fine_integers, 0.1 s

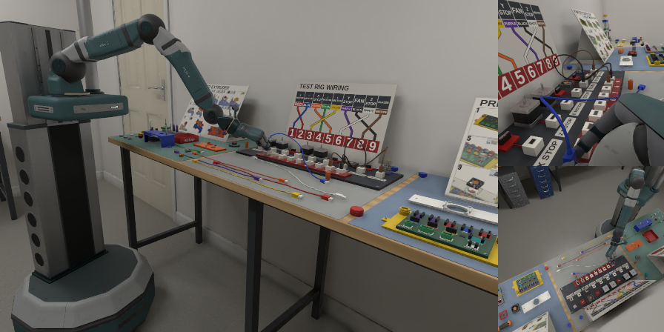R 706 337 47, 26 68 -69, 95 -30 6, 1, tips 17 37 124, 15 61 127, 7 45 63. Base. Camera 1189 -719 297, -45 85 -27, 88 47 3
70572,33749,4672,-20400,-15367,-9346,85,1728,3684,12361,1526,6071,12685,674,4465,6281,0,0,0

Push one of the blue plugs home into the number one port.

70195,33536,3749,-20461,-15360,-9185,0,1726,6181,11261,2144,2924,11283,669,4469,6359,-5,0,5
